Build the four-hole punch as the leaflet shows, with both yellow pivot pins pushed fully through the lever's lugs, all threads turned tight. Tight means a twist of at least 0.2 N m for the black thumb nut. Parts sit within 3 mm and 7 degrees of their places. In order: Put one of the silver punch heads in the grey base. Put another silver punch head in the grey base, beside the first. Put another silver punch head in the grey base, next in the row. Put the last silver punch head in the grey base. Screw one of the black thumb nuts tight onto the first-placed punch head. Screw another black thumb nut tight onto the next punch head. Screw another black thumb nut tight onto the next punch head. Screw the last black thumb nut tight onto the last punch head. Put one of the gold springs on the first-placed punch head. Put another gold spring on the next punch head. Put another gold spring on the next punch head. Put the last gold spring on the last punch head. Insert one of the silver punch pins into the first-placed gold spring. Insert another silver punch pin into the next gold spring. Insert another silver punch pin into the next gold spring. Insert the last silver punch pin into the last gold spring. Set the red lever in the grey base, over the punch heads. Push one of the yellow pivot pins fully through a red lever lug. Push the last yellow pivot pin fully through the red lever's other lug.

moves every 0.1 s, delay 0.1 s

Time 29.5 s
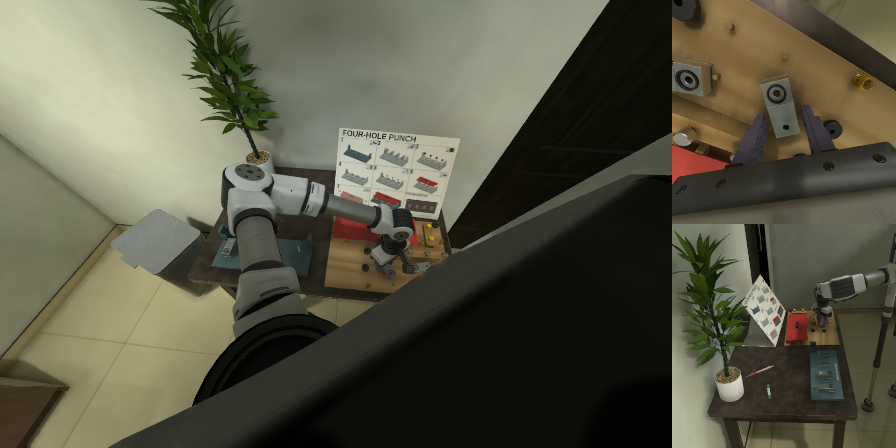C553 R540670336500600501418500442041e456577330

hold
hold
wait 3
R500492500
R498482501
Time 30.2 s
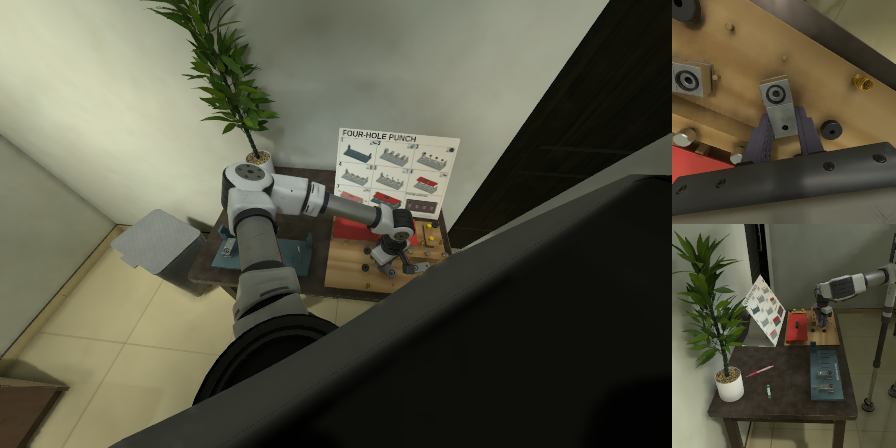C553 R540668335500600501418500443028e456577330

R490468502500502500500
R481459504500504500500
R468460506500507500500
R457467508500510500500
